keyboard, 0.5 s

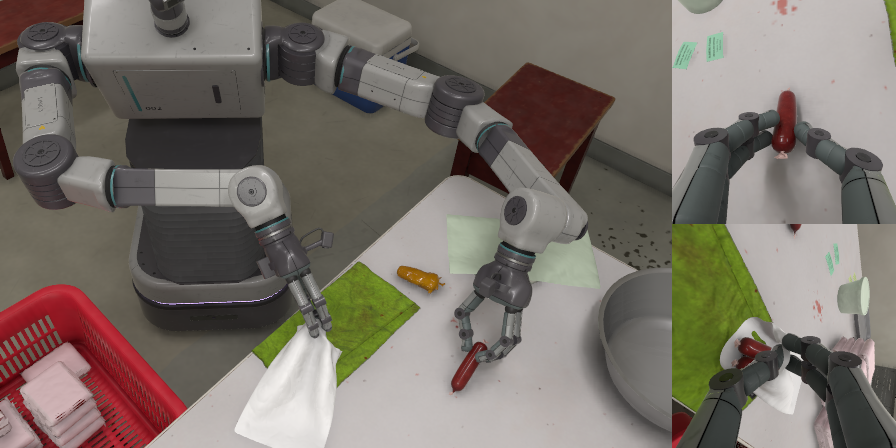R 9 861 587, 44 66 -61, 21 -74 -64, 0, tips 0 -3 146, 12 6 148, -12 6 147. L 272 893 568, -27 80 -53, -72 19 67, 16, tips 0 18 145, 12 -12 146, -12 -18 147. Camera 948, 3 73 68, 100 -4 0

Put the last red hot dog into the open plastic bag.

L> a38 r25 w32 k7 q7 j10 x16 thumb 0 -1 0 index 0 1 -1 middle 0 2 -1
